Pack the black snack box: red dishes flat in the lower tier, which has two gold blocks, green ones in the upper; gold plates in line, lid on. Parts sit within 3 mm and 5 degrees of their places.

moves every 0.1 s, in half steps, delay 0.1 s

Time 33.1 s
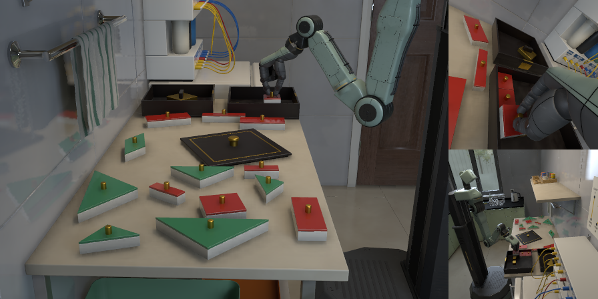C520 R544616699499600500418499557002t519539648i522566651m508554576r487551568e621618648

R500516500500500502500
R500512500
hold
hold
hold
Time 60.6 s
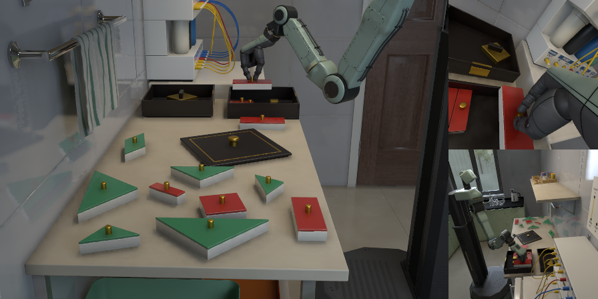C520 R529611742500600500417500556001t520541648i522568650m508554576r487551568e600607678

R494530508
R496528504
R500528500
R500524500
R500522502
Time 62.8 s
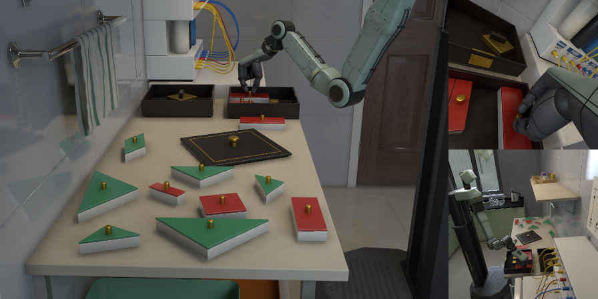C520 R527623744499600501417499556005t519539648i521571650m508554576r487551568e603609674

R504476456500494500500t500493501m500499509r500497508
R507492430500490500500t500497501m500499505r500499507
R508498406498486498500m500500503r500499505
R511500388498482498500m500500503
R512502382498482500500r500500502
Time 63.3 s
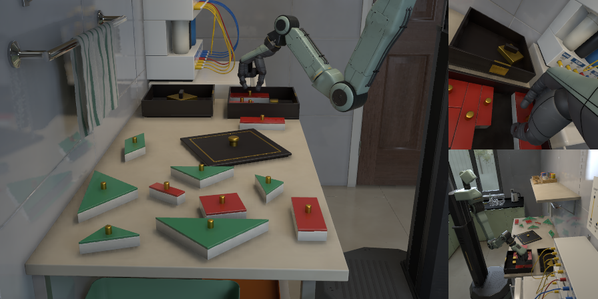C520 R528618729499600501413499550019t519529649i520583650m508553584r487548578e605612668

R512502382498482500500
R512500382498482498500m499500503
R512500380498482498500
R512502380498482500500m500500503
R512502382498482500500
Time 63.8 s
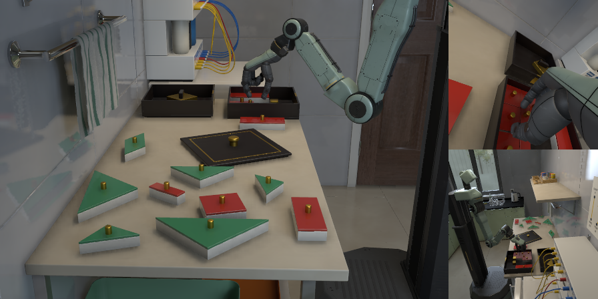C520 R531618696499600501406499534019t519529649i520583650m508552588r487548579e615617652

R509500392496484498500
R509502404496486498500
R505508430498490500500
R504514456498492500500
R501516478
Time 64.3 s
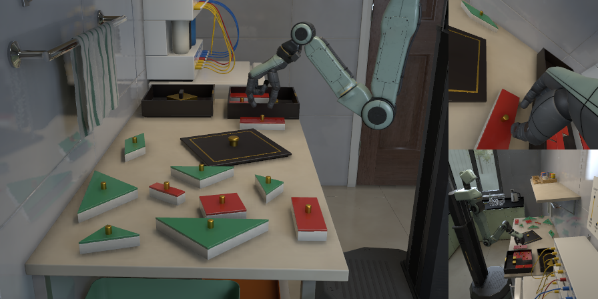C520 R534618669500600501402499521019t519529649i520583650m508552590r487548579e624618644

R500514492
hold
R500502500
hold
hold
R498512502t500504500i500498501
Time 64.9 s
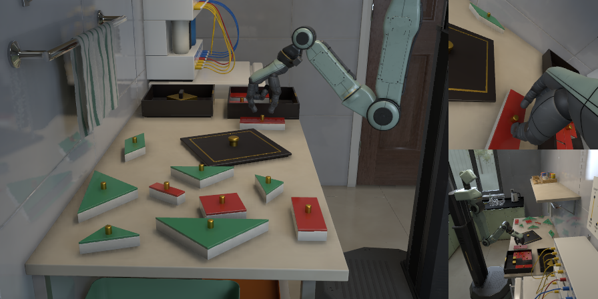C520 R534621666500600500402500519019t519529649i520583650m508552590r487548579e627618642

R498524502t500506500i500496501
R500526500t500506500i500495500
R500518500t500505500i501493500
R500510500t500505500i501493500
R500504500t500505500i501494500
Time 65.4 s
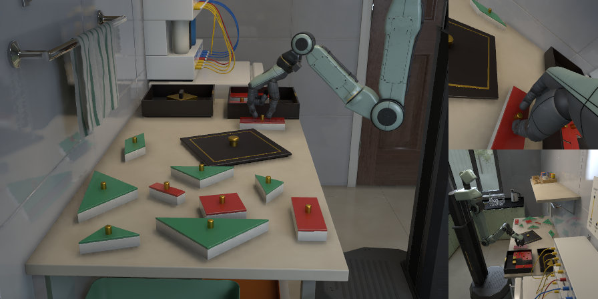C520 R534626666500600500402500519010t519536649i520578650m508552590r487548579e630618641

Rt500505500i501493500
Rt500502500i501493500
Rt500500499i501493500
Rt500502499i500497499
Rt501507498i501495498m500500499r500500499
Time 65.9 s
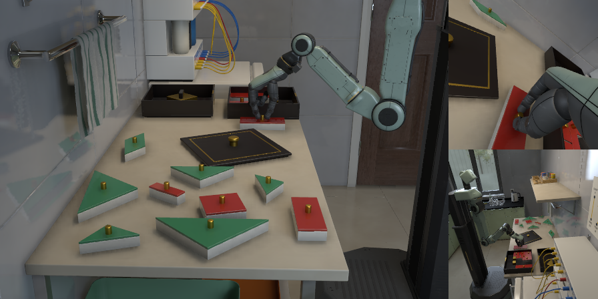C520 R534626666500600500402500519002t519540649i522569651m508552590r487548579e630618641

Rt501512497i501492497m500499496r500500496
Rt501512497i502491497
Rm500500496r500500496
Rm500500496r500500497
Rt501510498i501491497m500500496r500500497
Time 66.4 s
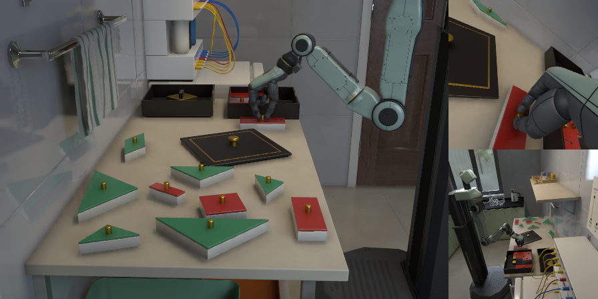C520 R534626666500600500402500519000t520541649i522568651m508552586r487549575e631618641

R500490500m500500496r500501497
R500476504
R497448518m500500496r500501497
R496426538
R493426568m500501497r500501497
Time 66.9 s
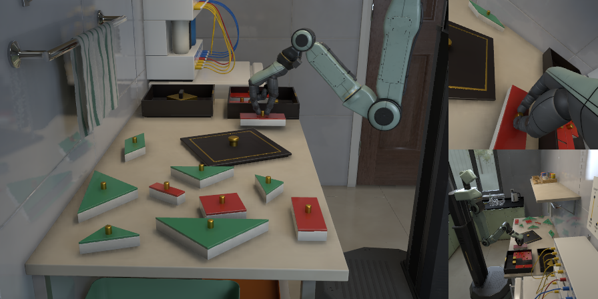C520 R534623667500600500402500519000t519541649i522568651m508552581r487550571e626618643

R489440598
R489464616
R488486626m500501498r500501499
R488496628
R488498626
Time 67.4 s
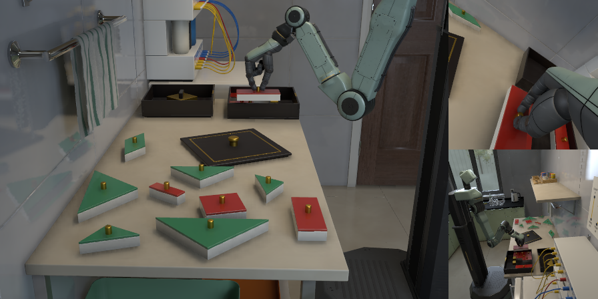C520 R531608695500600499402500519000t519541649i522568651m508553577r487551568e607614659

R488498620502502500500
R489500610
R492502582
R496504552
R497506526
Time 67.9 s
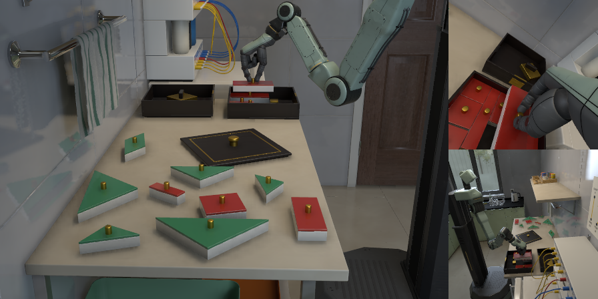C520 R528608725500600499402501520001t519541649i522568651m508554575r487551567e601608676

R498508506
R498506498
hold
hold
hold
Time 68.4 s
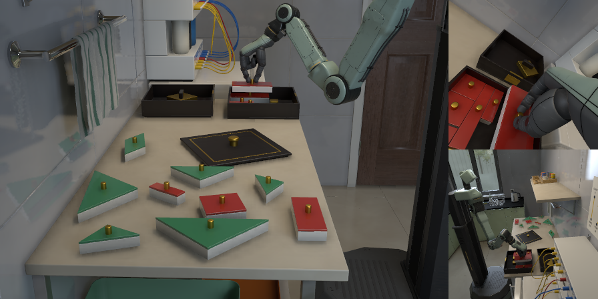C520 R528610729500600500402500520001t519541649i522568651m508554575r487551567e601607677

R500510500500506500500
R500522502500510498500
R494528502
R488528499500502500500
R492524500t502510497
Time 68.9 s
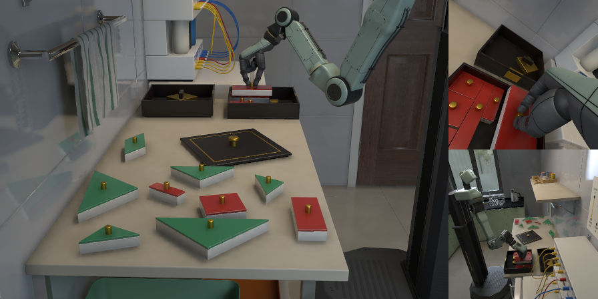C520 R528613729501600500403501524001t519541649i522568651m508554575r487551567e602608675

R498518500
R500514498
R500510500
R500504500
hold
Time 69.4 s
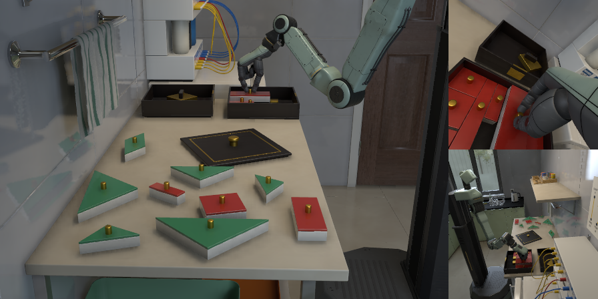C520 R526620729501600500403501525000t519542649i522568651m508554575r487551567e603610673

hold
R500508500
R500516500500498502500
R502518500
R502516502
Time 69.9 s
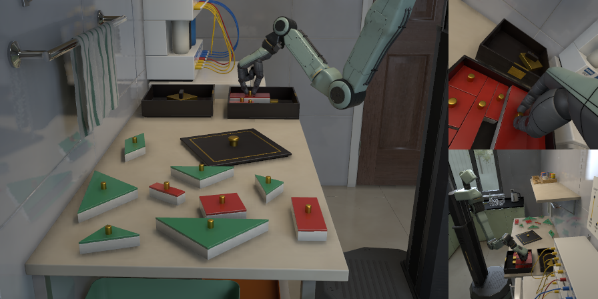C520 R526622729500600500403500524000t519542649i522568651m508554575r487551567e604610672

R500512500
R498508500
hold
hold
R500502500t502507498i501493498
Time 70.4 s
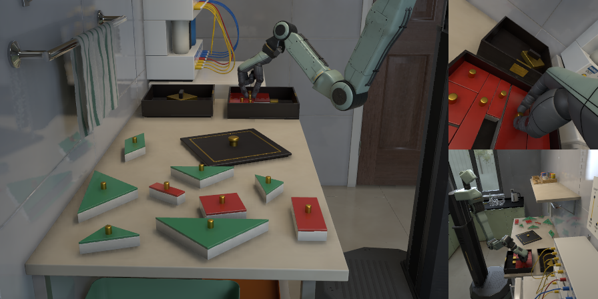C520 R526625729500600500403500524001t519541649i522568651m508554575r487551567e605611671

Rt501502499i500498499
Rt500499500i500501500
R500500500
R502490500t500499500i500501500
R500480498t500499500i500501500
R496468490t500497500i500503500
R493466478498502500500t500494500i499507500m500498503r500499503
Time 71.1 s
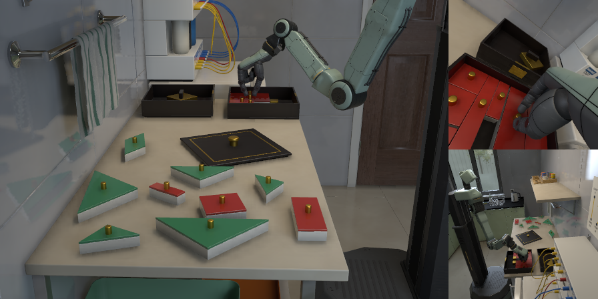C520 R526622729500600500403500524004t519539649i522570651m508554575r487551567e605610671

R486478451496506500500t500492500i498509500m500499505r500497507
R480492425496508500500t500491500i498510500m500499510r500497508
R473498403496508502500t500495500r500498507
R469500388494510502500m500500504r500500505
R467500382492510502500m500500503
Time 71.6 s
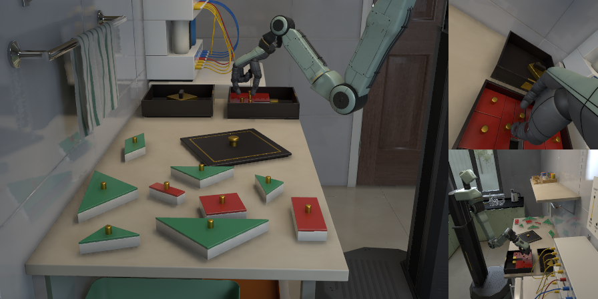C520 R521618713499600497404500529019t519530649i520582651m508552585r487548576e604612665

R467500382492510504500i500499499r500500502
R467502382492510504500m499500503
R467500382492510504500m499500503r500500501
R467500382492510504500m500501502
R467500384492510504500
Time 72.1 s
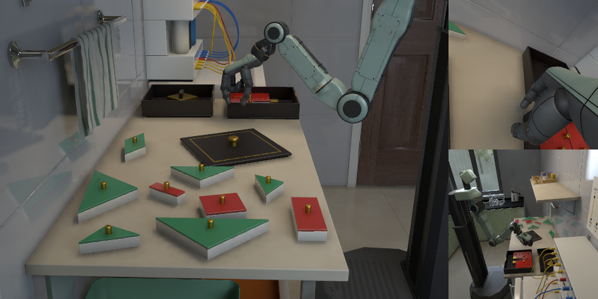C520 R511618676496599490408500540019t519529649i520583650m508552589r487548579e606615651

R469500382492510504500
R469500382492510504500
R467500382492510504500
R467500382494512504500
R467500382494512504500
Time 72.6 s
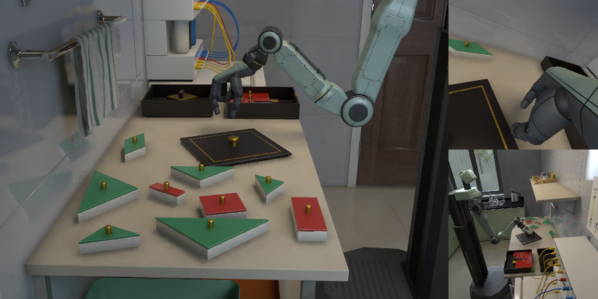C520 R502618643491598485413500550019t519529649i520583650m508553589r487548580e604615642

R467500384492510504500
R467500384492510504500
R467500382494510506500
R469500382494510506500
R469500382492510504500
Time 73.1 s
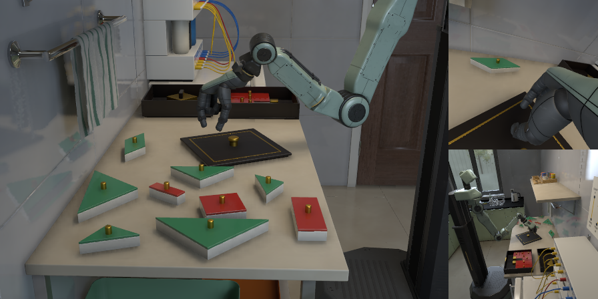C520 R492618610485597481419499559019t519529649i520583650m508553589r487548580e596612631

R467500382492510504500
R467500382494510506500
R469500382494510506500
R469498382494510506500
R469498384494510506500
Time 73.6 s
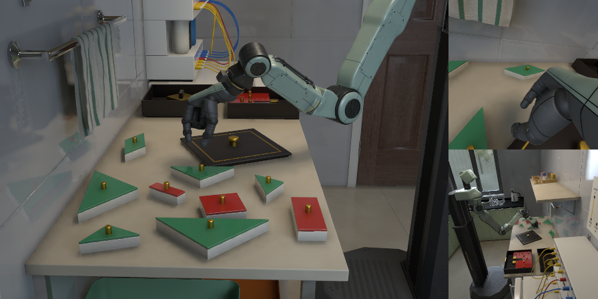C520 R483618576479595477426500567019t519529649i520583650m508553589r487548580e586605615

R469500384494510506500
R469500386494510506500
R471498393494510506500
R475498403496508506500
R476500415496506504500
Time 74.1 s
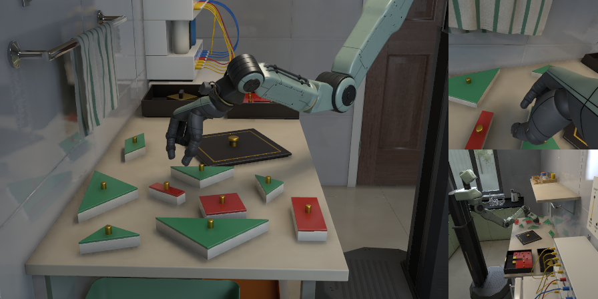C520 R474618545472593475433500574019t519529649i520583650m508553589r487548580e577590596

R479502429496506504500
R485506445496506504500
R490512465
R495514484
R496512498
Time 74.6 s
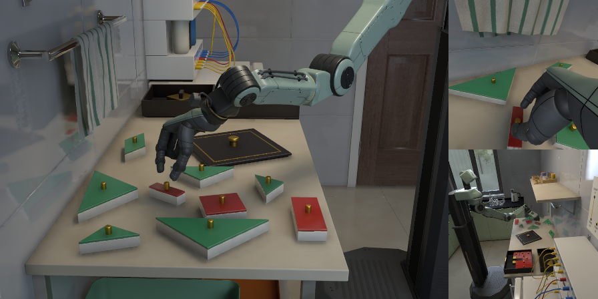C520 R470620529468591475437500578019t519529649i520583650m508553589r487548580e571576583

R498506502
hold
hold
R500512502t500504500i500498500
R500524504t500506500i500496500
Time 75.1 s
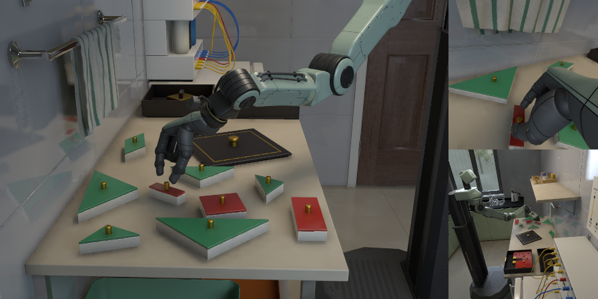C520 R469621529468591474437500577019t519529649i520583650m508553589r487548580e571575583

R500524502t500506500
R500518500498502500500t500505500i500496500
R500510500t500505500i500496500
R500504502500500500500t500505500i500496500
Rt500505500i500496500
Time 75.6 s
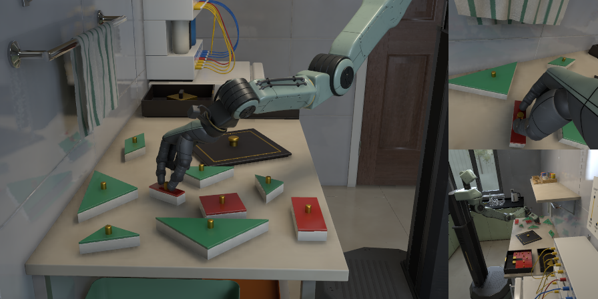C520 R469626529468591474437500578008t519538649i521577650m508553589r487548580e571576583

Rt500505500i500496500
Rt500505500i500495500
Rt500505499i500495500
Rt500502499i500499499
Rt501505498i501496498m500500499r500500499
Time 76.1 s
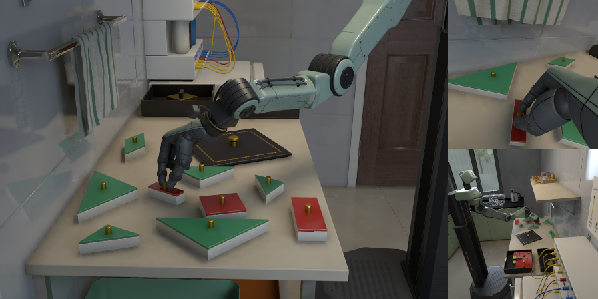C520 R469626529468591474437500578000t519543649i521572651m508553589r487548580e571576583

Rt501509497i501492497m500499496r500500496
hold
Rm500500496r500500496
Ri501492498m500500496r500500497
Rm500500496r500500497
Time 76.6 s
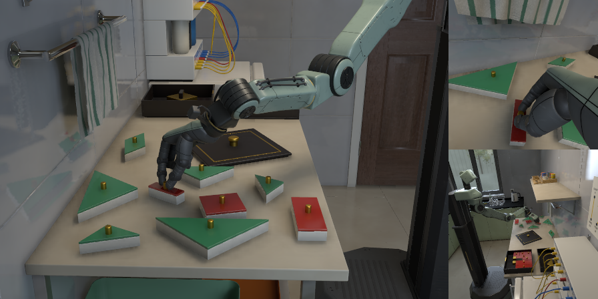C520 R469627529468591474437500578000t519544648i521572650m508552585r487548575e571576583

Rm500500496r500501497
R502498500
R502488500m500500496r500501497
R502478504
R507460518500498500500m500500497r500501497
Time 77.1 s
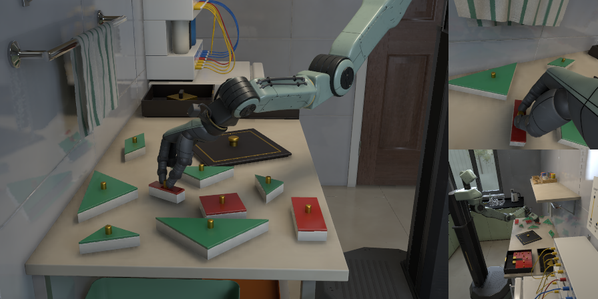C520 R469625529468591474437500578000t519544648i521571650m508553579r487550570e571576583

R512444533m500501498
R516442545500496500500
R519452555m500501499r500501499
R523462563500496500500
R525470571502494500500
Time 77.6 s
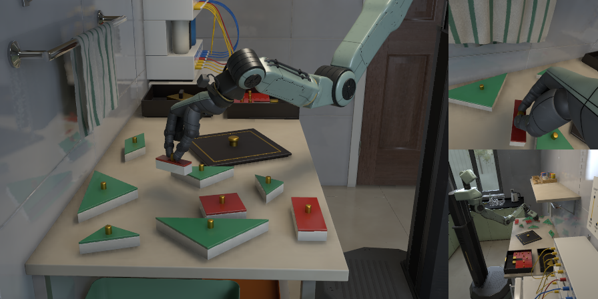C520 R474611541469591473435500576000t519544648i521571650m509554576r487551568e575585590

R530482584502492498500
R534492596500492498500
R539498606500492500500
R543502616502492500500
R543502618502490500500
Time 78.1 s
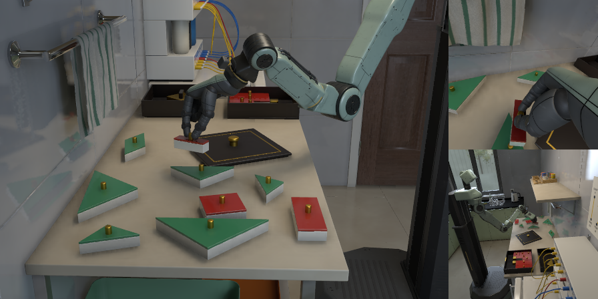C520 R484608566471591471429500571000t519544648i521571650m509554576r487551568e583600606

R543502618500490500500
R542502620500490498500
R543500618502490498500
R543500618502492500500
R543500618500492500500
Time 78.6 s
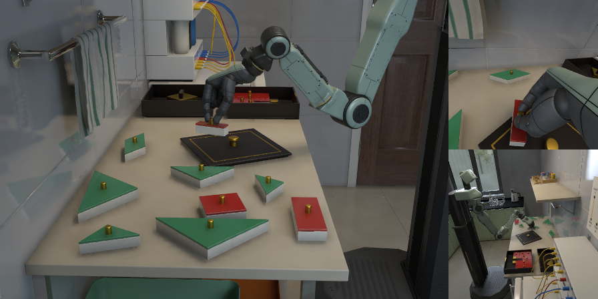C520 R496608599474591468423500563000t519544648i521571650m509554576r487551568e596611625

R543500618500490500500
R543502616502490500500
R541502610502492498500
R539500604502492498500
R535500598502492500500
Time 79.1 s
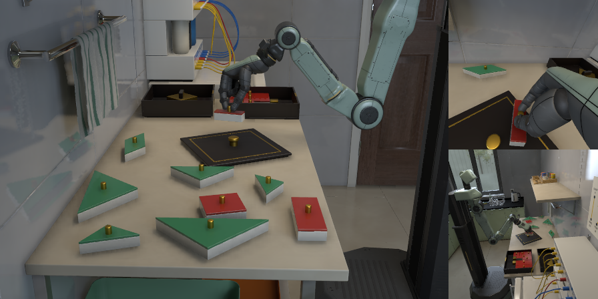C520 R508608630477591466417500556000t519544648i521571650m509554576r487551568e610616639

R534500596500494500500
R534500594500494500500
R536500592502492498500
R534500592502492498500
R534500594500494500500
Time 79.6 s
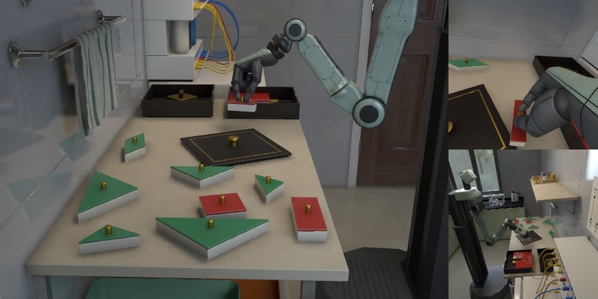C520 R518608657480591464413500549000t519544648i521571650m509554576r487551568e616617645

R534500594500494500500
R534500594502492498500
R535500600502492498500
R537500604500492500500
R541500610500492500500
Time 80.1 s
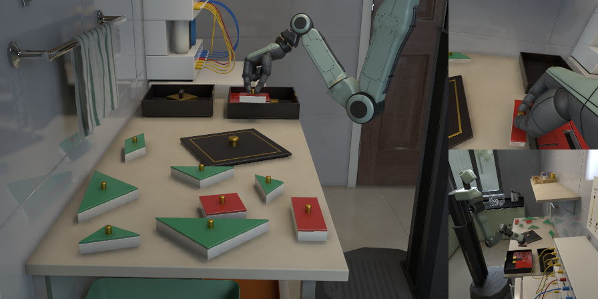C520 R528608684482591463409500543000t519544648i521571650m509554576r487551568e615616654

R543500614502492498500
R541500608502492498500
R535500600502492498500
R526502575502494500500
R518504549500496500500
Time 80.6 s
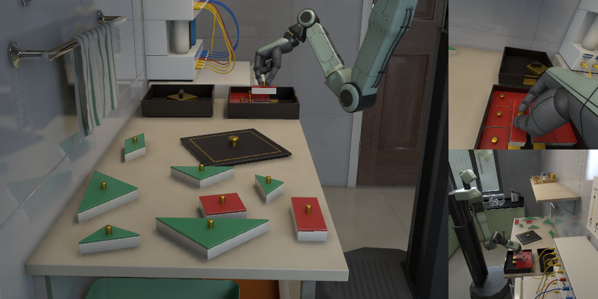C520 R539608713485591462406500535000t519544648i521571650m509554576r487551568e612613670

R509508522
R502508506
R500508500
hold
hold
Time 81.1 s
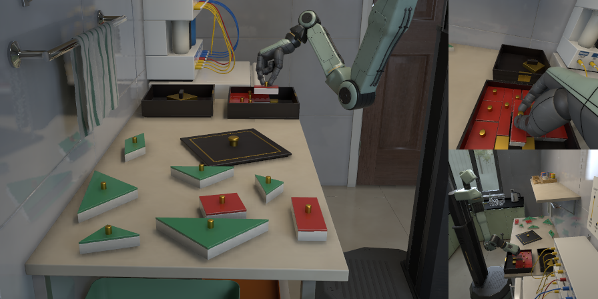C520 R541610718486591461406500534000t519544648i521571650m509554576r487551568e612611674

R500498500
R500500500
R502508498502496500500
R504520498502494500500
R502526500
R500528500
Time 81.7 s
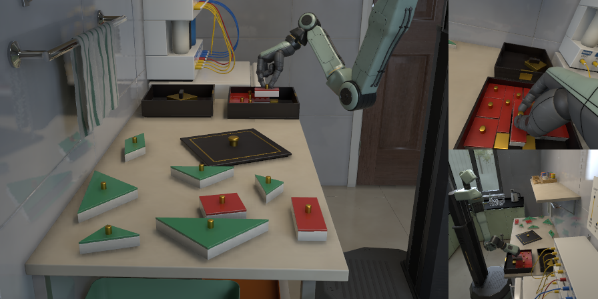C520 R542613717487592462405500531000t519544648i521571650m509554576r487551568e613612673

R500526500
R500520498
R500514500
R500512500
hold
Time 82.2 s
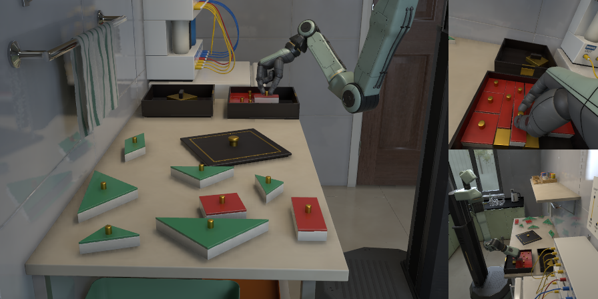C520 R542619717487592462405499531000t519544648i521571650m509554576r487551568e615613670

R500502500
hold
hold
R500508500
R502518500502498502500
R500520500
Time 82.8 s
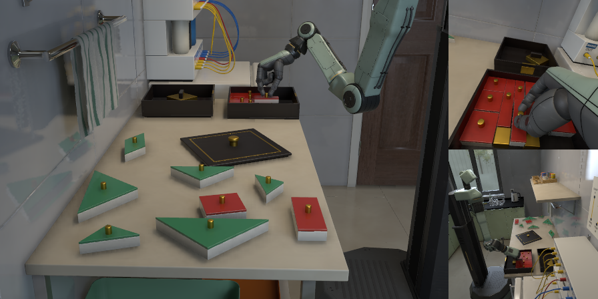C520 R542620717487592462405499531000t519544648i521571650m509554576r487551568e615613669

R498518500
R498512500
R500508500
hold
hold
